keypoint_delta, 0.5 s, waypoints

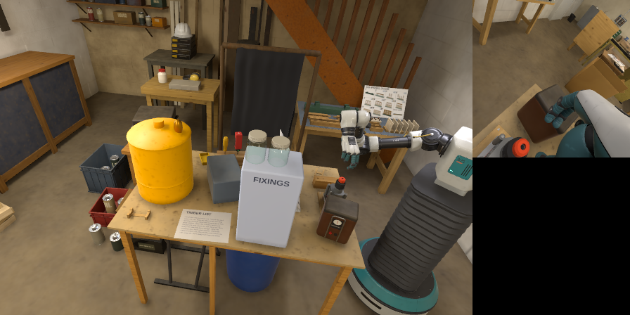R 590 732 1035, 0 100 -2, 6 -2 -100, 42, tips 15 18 124, 24 75 125, 6 76 125, -10 40 66, -21 39 60. Base. Camera 1038, 3 57 82, 100 -5 0

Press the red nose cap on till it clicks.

done
